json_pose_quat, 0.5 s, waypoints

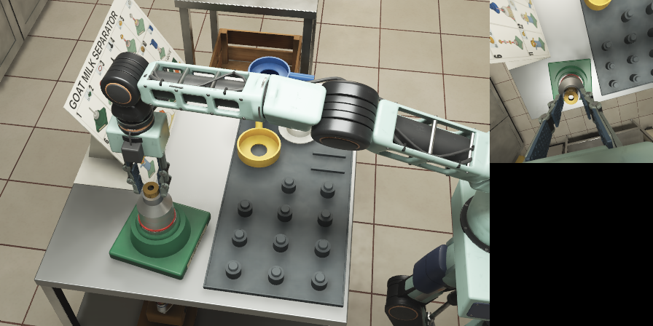R 703 20 1060, 0 0 -100, -100 2 0, 41. Base. Camera 391 712 2028, 11 -62 -78, -99 -16 -2
{"arm": {"position": [0.703, 0.020, 1.060], "rotation": [0.001, 0.701, -0.713, 0.000], "gripper": 0.041}, "base": [0.000, 0.000, 0.000]}

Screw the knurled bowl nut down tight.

{"arm": {"position": [0.703, 0.019, 1.061], "rotation": [0.003, 0.961, -0.277, -0.001]}}
